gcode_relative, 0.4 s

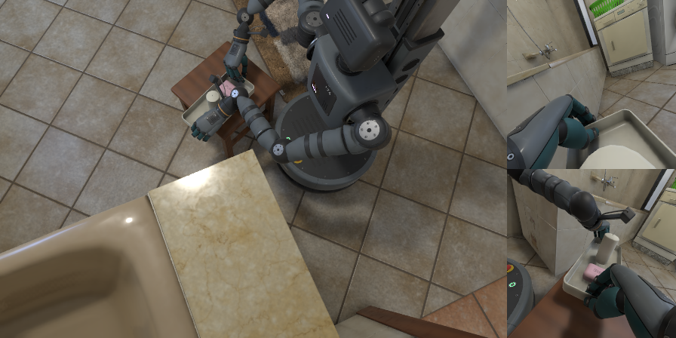R 260 -291 391, -7 37 -93, 89 44 11, 0, tips 16 40 124, 21 52 125, 5 52 125, -13 52 121, -26 50 109. L 500 -158 392, 43 -15 -89, -85 -40 -34, 0, tips 15 -41 124, 21 -53 126, 5 -52 125, -12 -51 122, -28 -53 109. Camera 508 394 1576, -11 -27 -96, -92 40 0

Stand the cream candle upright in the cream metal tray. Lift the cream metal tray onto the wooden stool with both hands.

T1 G91 G1 X-0.1 Y0.2 Z-29.1 A0.0 B0.0 C0.0 S0.1
T1 M100 (index) 0.5 0.8 0.9
T2 G91 G1 X0.0 Y0.0 Z-28.7
T2 M100 (thumb) -0.1 1.0 1.0
T2 M100 (index) 0.3 -1.0 0.4
T2 M100 (ring) 0.3 0.0 -1.0
T2 M100 (little) 0.5 0.7 -0.9
